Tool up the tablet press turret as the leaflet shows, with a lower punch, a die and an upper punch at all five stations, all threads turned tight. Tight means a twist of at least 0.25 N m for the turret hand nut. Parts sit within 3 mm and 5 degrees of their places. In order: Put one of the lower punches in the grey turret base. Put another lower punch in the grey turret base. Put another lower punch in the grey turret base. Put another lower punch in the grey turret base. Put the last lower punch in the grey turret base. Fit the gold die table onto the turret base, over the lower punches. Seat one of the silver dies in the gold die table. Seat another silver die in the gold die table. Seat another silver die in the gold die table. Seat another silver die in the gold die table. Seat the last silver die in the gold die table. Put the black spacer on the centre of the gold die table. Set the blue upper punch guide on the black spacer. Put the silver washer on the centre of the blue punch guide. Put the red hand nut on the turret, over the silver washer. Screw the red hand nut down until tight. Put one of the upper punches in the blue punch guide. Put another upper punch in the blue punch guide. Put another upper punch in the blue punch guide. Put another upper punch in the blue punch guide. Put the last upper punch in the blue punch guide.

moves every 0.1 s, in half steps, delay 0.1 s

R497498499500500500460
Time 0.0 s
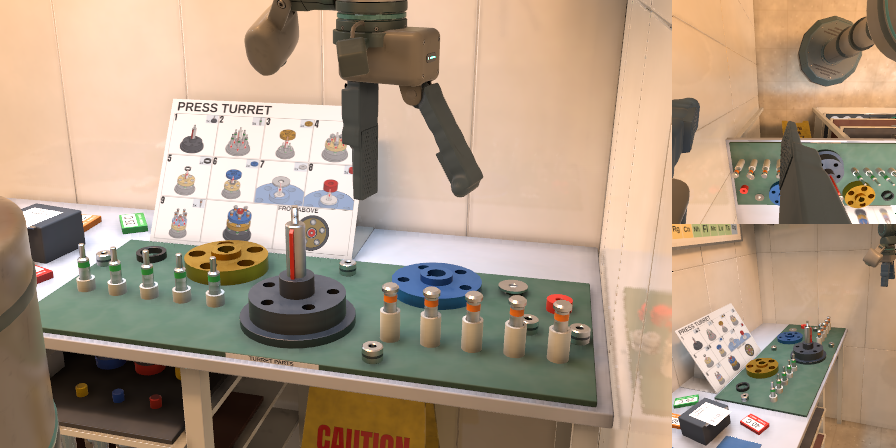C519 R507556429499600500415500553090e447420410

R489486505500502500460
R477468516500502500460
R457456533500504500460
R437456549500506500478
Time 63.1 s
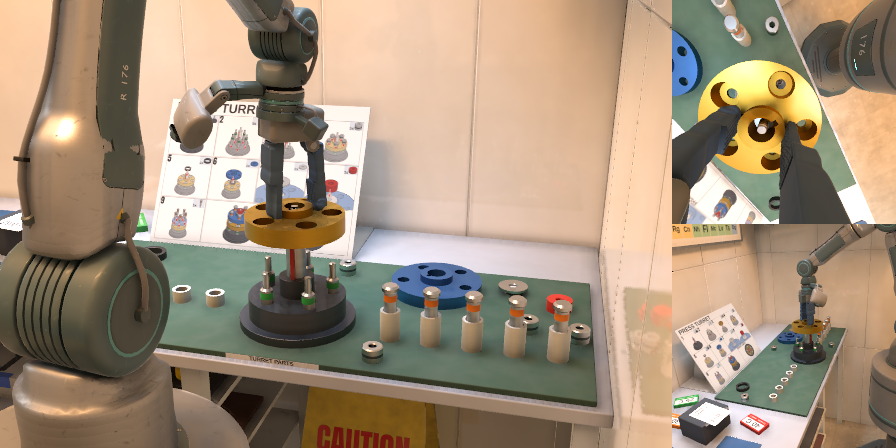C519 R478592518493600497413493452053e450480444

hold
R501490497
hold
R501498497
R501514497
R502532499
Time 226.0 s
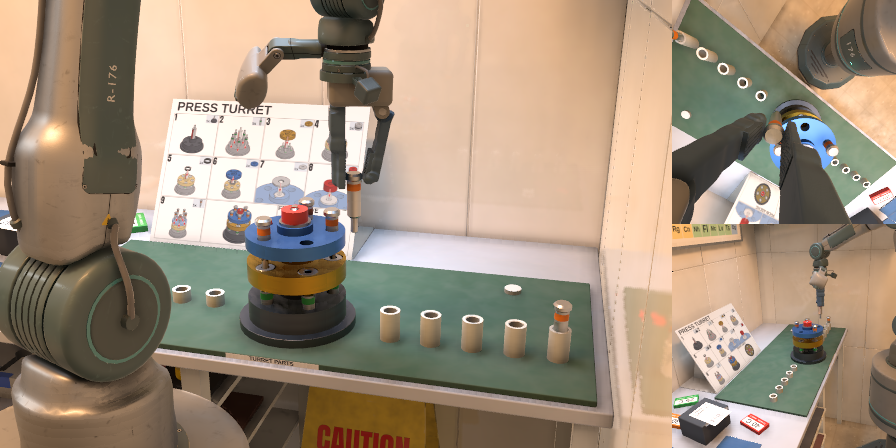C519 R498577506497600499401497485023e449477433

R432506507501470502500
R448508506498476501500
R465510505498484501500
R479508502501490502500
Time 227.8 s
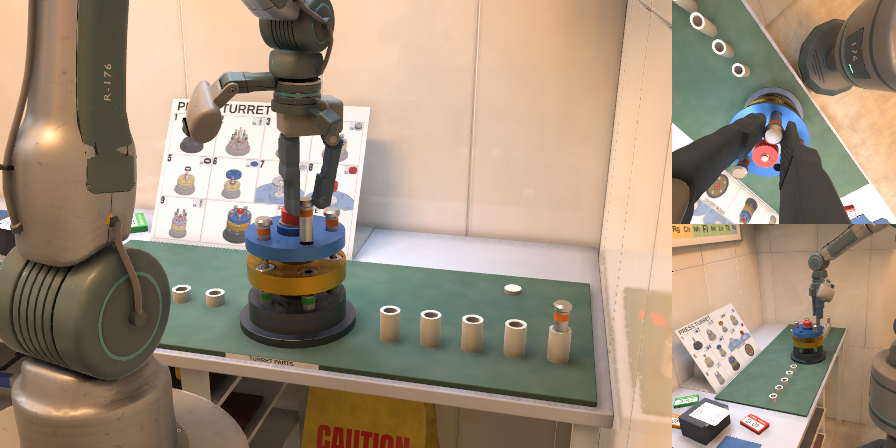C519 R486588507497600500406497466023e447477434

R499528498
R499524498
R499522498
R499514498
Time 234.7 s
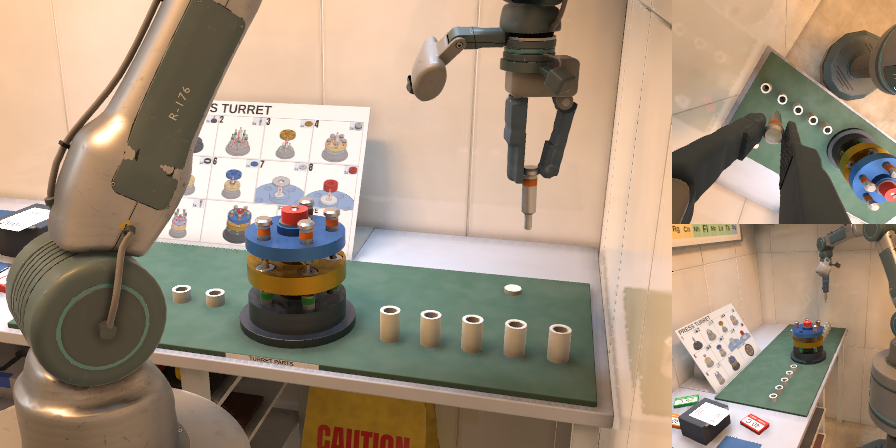C519 R556569497500600499400500493024e476486444

R394458535499476503500
R389470536499476503500
R387482537499476503500
R386488538501476502500
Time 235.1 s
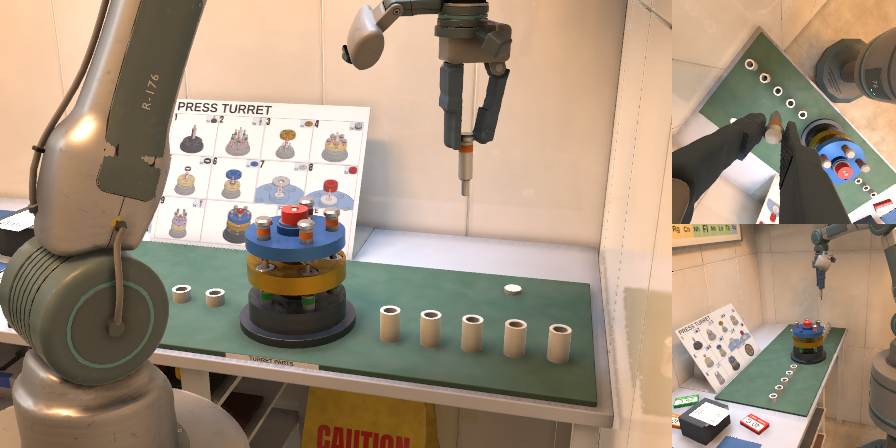C519 R535562504499600499403499477024e463481441

R386494538499476503500
R386498538499476503500
R386502538499478503500
R386506538501478502500
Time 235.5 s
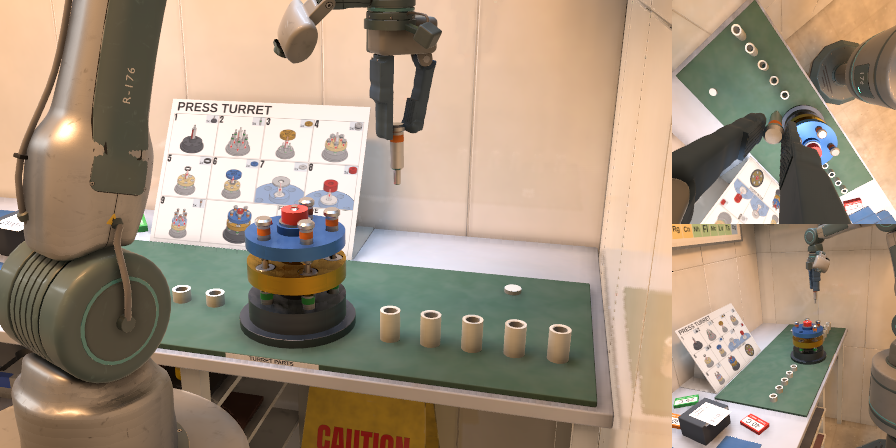C519 R512561512499600498408498461024e454479439

R387510537501476502500
R387516537499476503500
R389522536501476504500
R398532535501478504500
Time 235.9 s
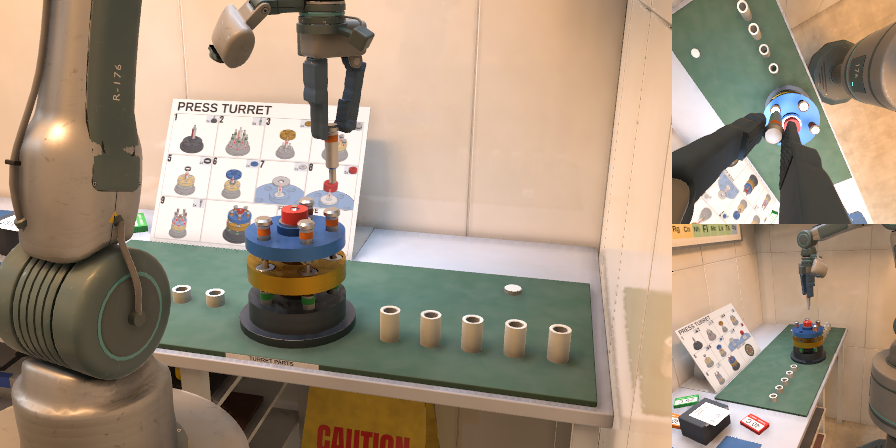C519 R490564520499600498416498446024e448478439

R409540530501480502500
R429548523501482502500
R450550515501484502500
R472546509499488503500
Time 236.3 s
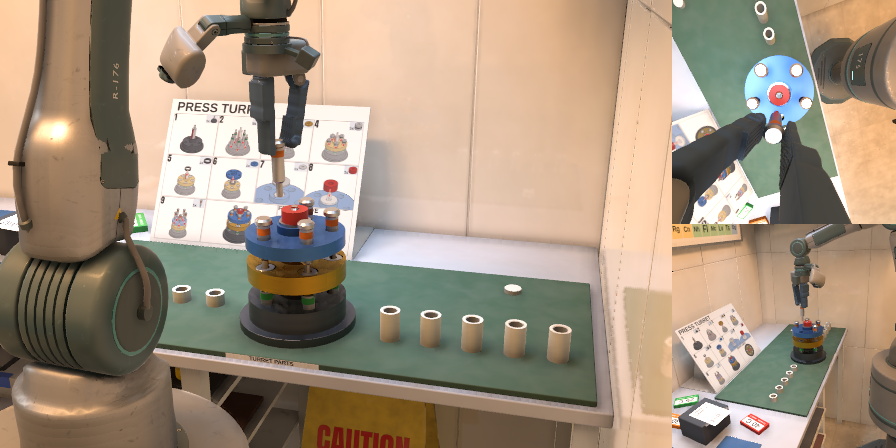C519 R473572526499600498424497435024e446479442

R486538504499492503500
R496524501501496502500
hold
hold
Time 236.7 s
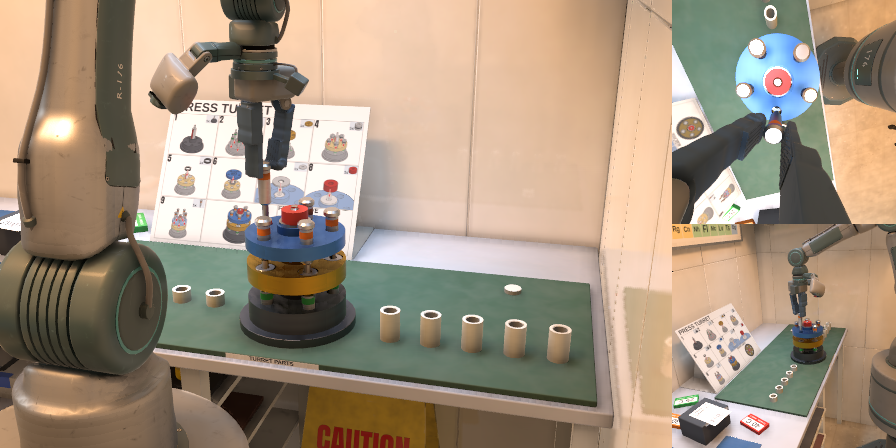C519 R470580527497600497428496431024e446479444

hold
hold
hold
R501498497
R501502497503500501500
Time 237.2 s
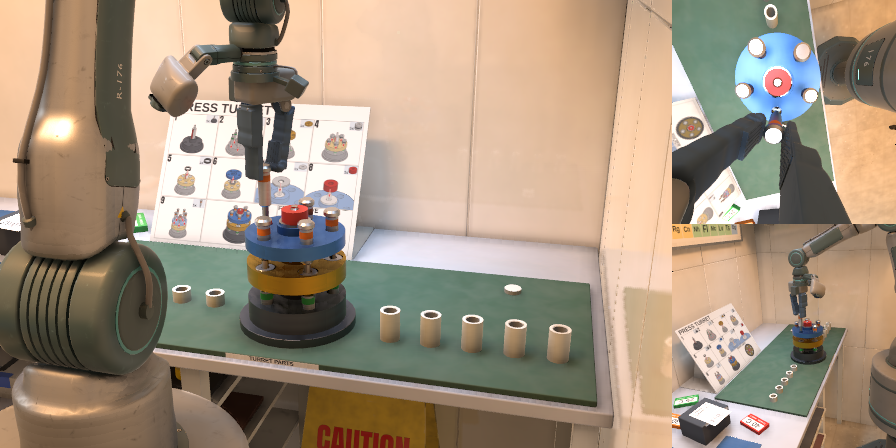C519 R470580527497600498428496431024e446479444

R501510497
R501518497
R501524497
R499526498
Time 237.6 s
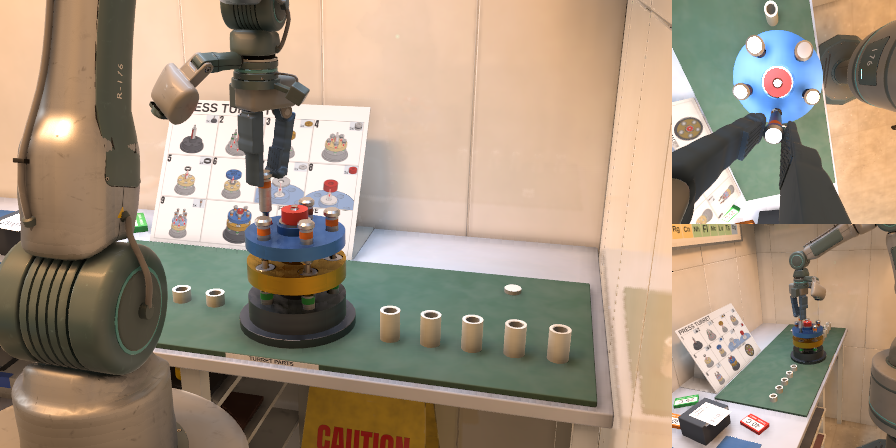C519 R470584527497600498428497431024e447480445

R499526498
R501528497
R501528497
R501528497
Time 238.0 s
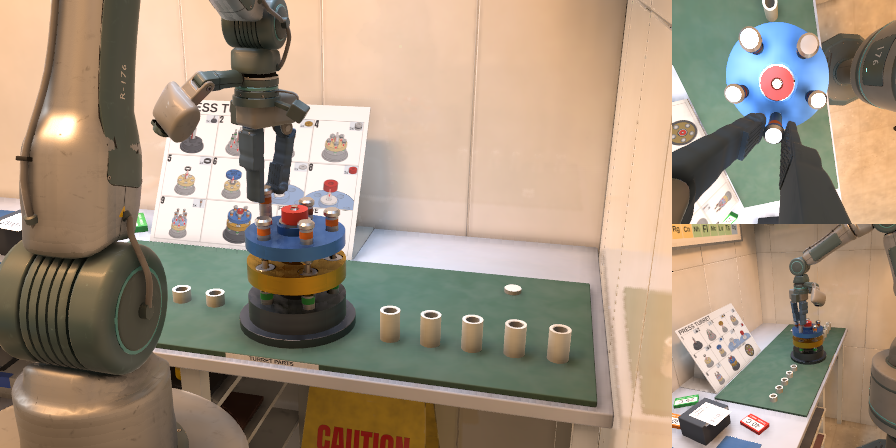C519 R470590527497600499428497431024e447480447

R499524498
R499522498
R499514498
hold
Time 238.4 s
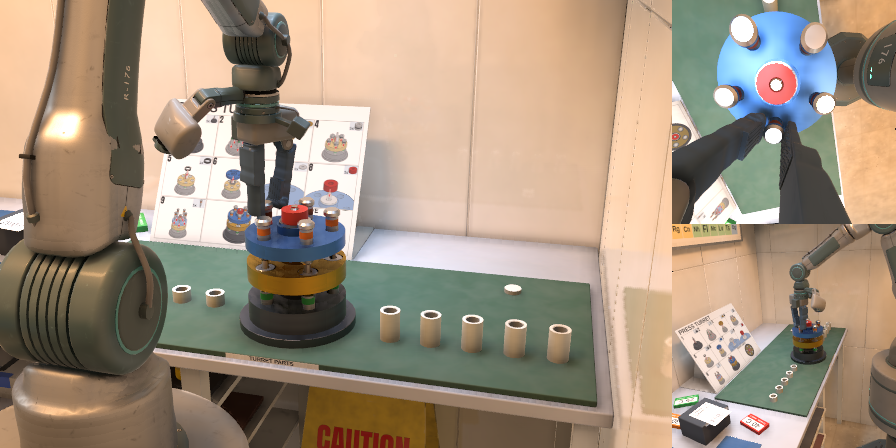C519 R470595527497600499428497431024e448481450

hold
hold
R501498497500498500510
hold
R498494497500500500500
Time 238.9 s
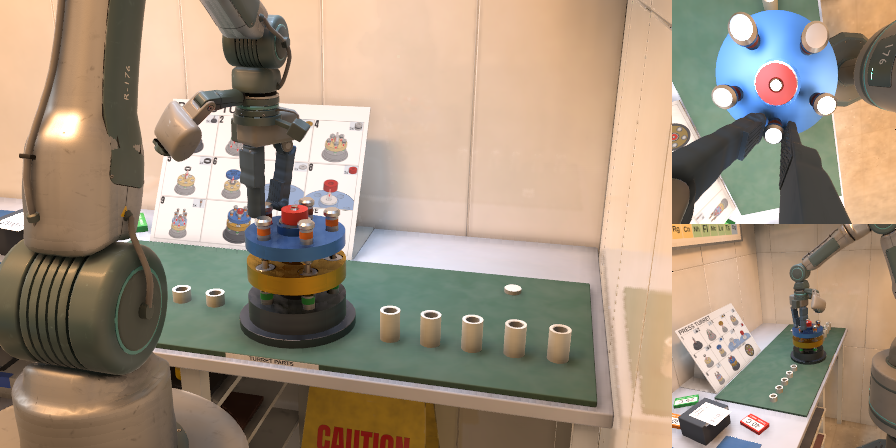C519 R470595527497600498428497431027e448481450

R497492495
R497478495
R499454496
R496424491
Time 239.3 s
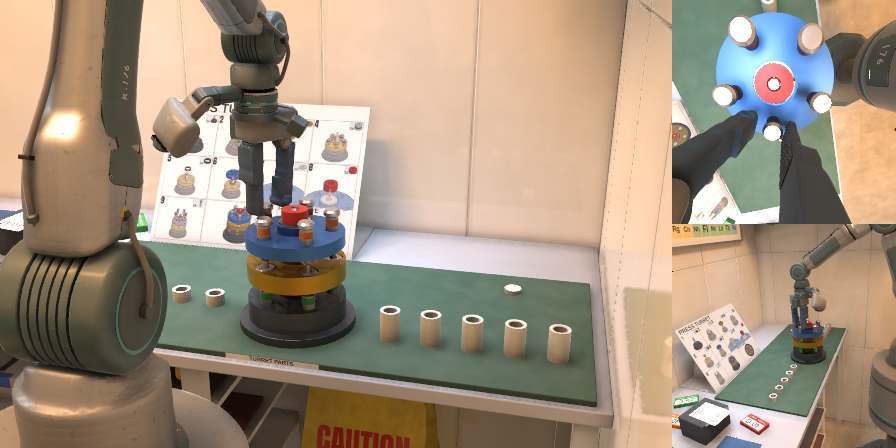C519 R470591527497600498428497431034e447480447

R493404478
R484406458500500500536
R475424437
R470452426
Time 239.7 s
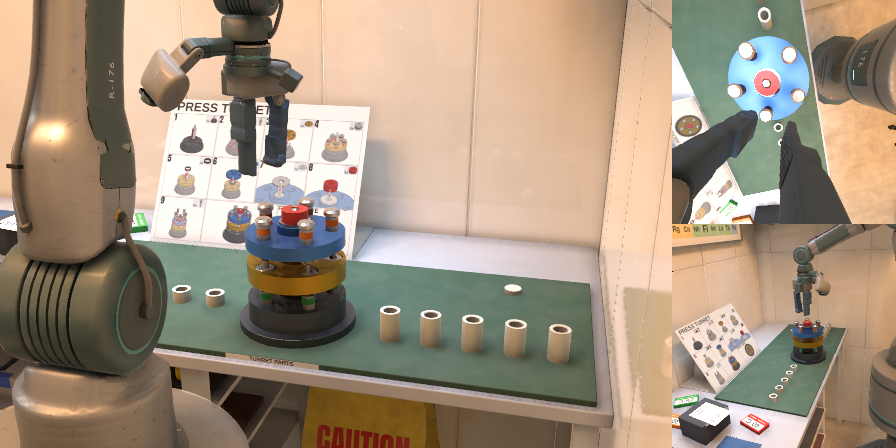C519 R467573519497600499428497431036e443477434

R470472431
R475488442
R483494456
R491498472
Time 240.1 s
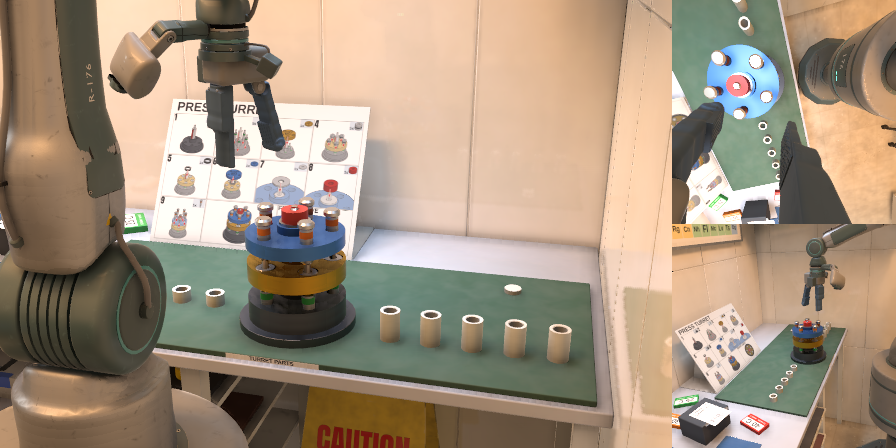C519 R462570508497600499428497431070e439476421

R496498486
hold
R499498498
hold
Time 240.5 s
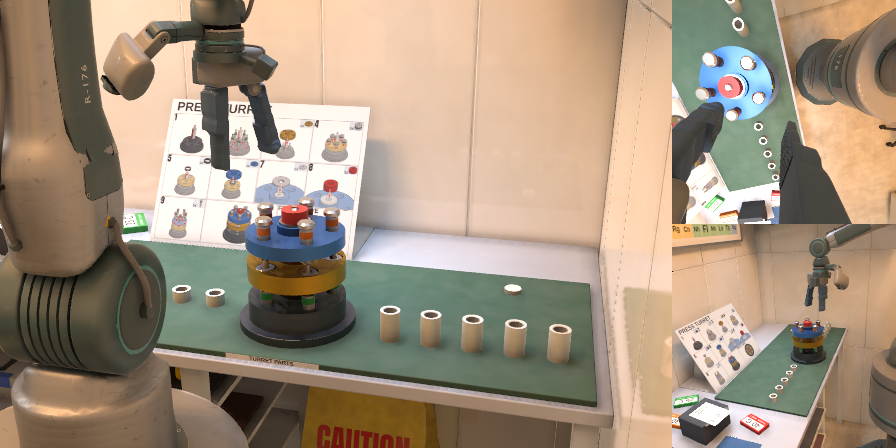C519 R461570506497600499428497431070e439476420

hold
hold
hold
hold
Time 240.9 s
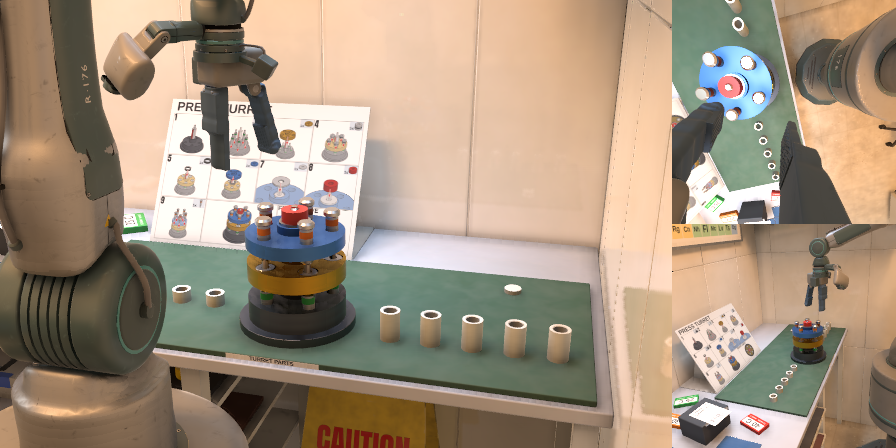C519 R461570506497600498428497431070e439476420

hold
hold
hold
hold
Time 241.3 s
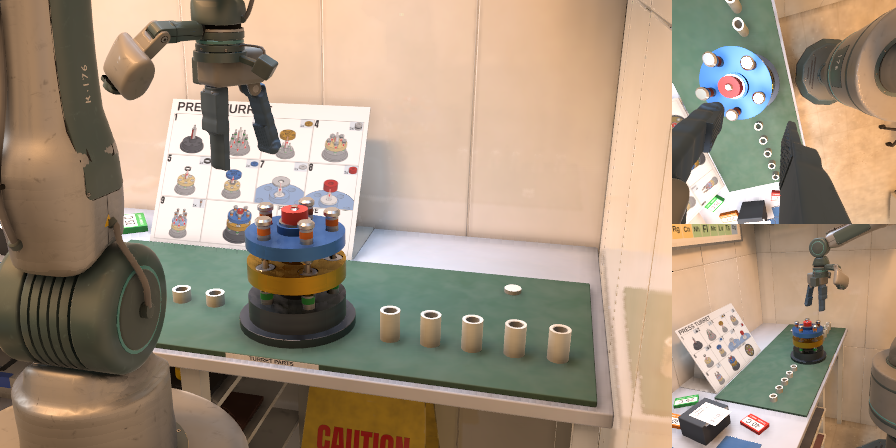C519 R461570506497600498428497431070e439476420

done
